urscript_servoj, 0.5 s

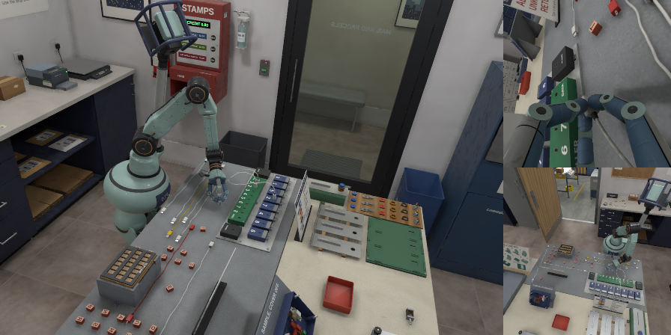R joints -21 29 137 -95 62 -8, 391 -66 936, 44 -75 -49, -24 43 -87, 5, tips 0 -7 144, 11 3 145, -12 4 145. Torso joints 274. Base. Camera 885 -1425 2023, -21 82 -53, 95 30 8
servoj([-0.3730, 0.5033, 2.3901, -1.6616, 1.0885, -0.1357])
rq_move(247)
set_thumb([0.000, -0.007, 0.144])
set_index([0.011, 0.003, 0.145])
set_middle([-0.012, 0.004, 0.145])
set_torso([0.274])
set_base([0.000, 0.000, 0.0000])

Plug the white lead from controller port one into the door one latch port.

servoj([-0.3741, 0.4930, 2.3924, -1.6548, 1.0899, -0.1451])
rq_move(227)
set_thumb([0.000, 0.010, 0.133])
set_index([-0.016, -0.009, 0.125])
set_middle([0.016, -0.009, 0.124])
set_base([0.000, 0.000, 0.0002])
